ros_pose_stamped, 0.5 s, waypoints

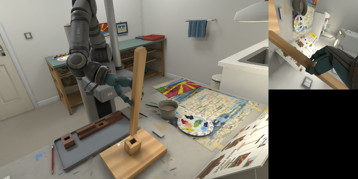R 525 -112 307, 86 -2 -52, 1 100 -1, 20, tips 13 21 105, 18 53 105, 3 53 106. Base. Camera 868 -339 551, -74 49 -45, 59 80 -10
pose: {position: {x: 0.5246, y: -0.1121, z: 0.3070}, orientation: {x: 0.003, y: 0.871, z: -0.007, w: 0.492}}
gripper: {position: 0.0202}
thumb: {thumb_x: 0.0126, thumb_y: 0.0205, thumb_z: 0.1048}
index: {index_x: 0.0181, index_y: 0.0535, index_z: 0.1050}
middle: {middle_x: 0.0030, middle_y: 0.0531, middle_z: 0.1057}
base: {forward: 0.0000, left: 0.0000, turn_left: 0.000}

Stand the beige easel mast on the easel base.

pose: {position: {x: 0.5235, y: -0.1112, z: 0.2893}, orientation: {x: -0.012, y: 0.866, z: -0.009, w: 0.499}}
gripper: {position: 0.0050}
thumb: {thumb_x: 0.0122, thumb_y: 0.0282, thumb_z: 0.1033}
index: {index_x: 0.0179, index_y: 0.0501, index_z: 0.1041}
middle: {middle_x: 0.0033, middle_y: 0.0492, middle_z: 0.1044}
